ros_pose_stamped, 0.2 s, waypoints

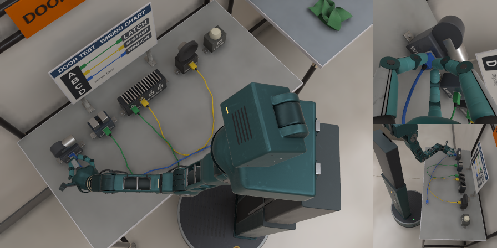R 648 -58 77, 66 -64 -40, -46 -76 46, 16, tips 0 -23 151, 2 1 148, -20 11 152. Base. Camera 168 225 1445, 5 -33 -94, -99 -11 -1
pose: {position: {x: 0.6482, y: -0.0583, z: 0.0767}, orientation: {x: 0.830, y: -0.102, z: 0.437, w: 0.331}}
gripper: {position: 0.0155}
thumb: {thumb_x: 0.0000, thumb_y: -0.0226, thumb_z: 0.1510}
index: {index_x: 0.0025, index_y: 0.0014, index_z: 0.1480}
middle: {middle_x: -0.0196, middle_y: 0.0113, middle_z: 0.1522}
base: {forward: 0.0000, left: 0.0000, turn_left: 0.000}

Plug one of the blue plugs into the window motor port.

pose: {position: {x: 0.6214, y: -0.0464, z: 0.0997}, orientation: {x: 0.830, y: -0.102, z: 0.437, w: 0.331}}
gripper: {position: 0.0529}
thumb: {thumb_x: 0.0000, thumb_y: -0.0397, thumb_z: 0.1520}
index: {index_x: 0.0295, index_y: 0.0174, index_z: 0.1520}
middle: {middle_x: -0.0346, middle_y: 0.0193, middle_z: 0.1522}
base: {forward: 0.0002, left: 0.0000, turn_left: -0.001}
